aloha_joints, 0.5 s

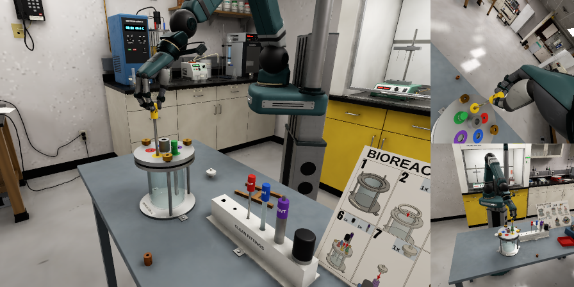R joints -49 22 108 11 -1, 423 444 334, 2 1 -100, 64 76 3, 9, tips 15 34 124, 25 57 125, 6 60 125. Torso joints 738. Base. Camera 206 1105 478, 7 -93 -35, -100 -8 1
[-0.860, 0.386, 1.894, 0.190, -0.013, 0.10, 0.015, 0.034, 0.124, 0.025, 0.057, 0.125, 0.006, 0.060, 0.125, 0.738, 0.000, 0.000, 0.000]

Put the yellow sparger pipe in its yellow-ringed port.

[-0.864, 0.513, 1.925, 0.039, -0.020, 0.00, 0.017, 0.053, 0.118, 0.023, 0.050, 0.123, 0.006, 0.049, 0.121, 0.737, 0.000, 0.000, -0.001]
